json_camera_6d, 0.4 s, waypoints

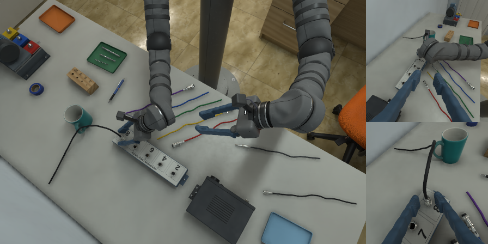R -236 58 871, -67 32 67, -10 -93 34, 34. L 59 1 639, -76 10 64, 26 -86 44, 30. Camera 897, -5 -34 -94
{"right": {"position": [-0.236, 0.058, 0.871], "rotation": [-0.739, -0.159, -0.655, -0.100, -0.935, 0.341], "gripper": 0.034}, "left": {"position": [0.059, 0.001, 0.639], "rotation": [-0.594, -0.503, -0.628, 0.263, -0.859, 0.439], "gripper": 0.030}}

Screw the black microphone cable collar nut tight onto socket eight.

{"right": {"position": [-0.208, -0.007, 0.823], "rotation": [-0.738, -0.160, -0.655, -0.099, -0.935, 0.340], "gripper": 0.034}, "left": {"position": [0.060, 0.001, 0.639], "rotation": [-0.594, -0.503, -0.628, 0.263, -0.859, 0.440], "gripper": 0.030}}
